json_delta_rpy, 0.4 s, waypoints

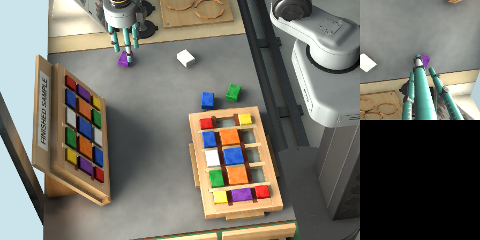R 630 -214 53, -1 0 -100, 80 60 -1, 53. Base. Camera 590 1051 1351, -5 -60 -80, -99 12 -2

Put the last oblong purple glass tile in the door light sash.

{"arm": {"position": {"x": 1.4, "y": 0.4, "z": -5.3}, "rotation": {"roll": -0.2, "pitch": -0.3, "yaw": -0.1}, "grip": 0.41}, "base": {"forward": 0.0, "left": 0.1, "turn_left": 0.0}}
